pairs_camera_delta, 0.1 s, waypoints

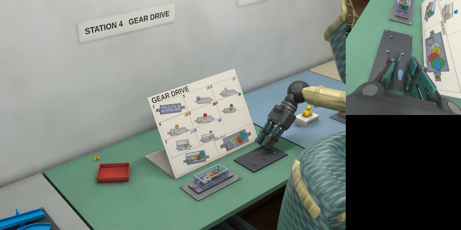R 348 104 1649, -56 83 4, -51 -38 77, 23. Camera 900, -3 -89 -46

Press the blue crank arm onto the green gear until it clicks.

position x=+1 y=+3 z=+2 rotation rx=+0.2 ry=-0.1 rz=-0.4
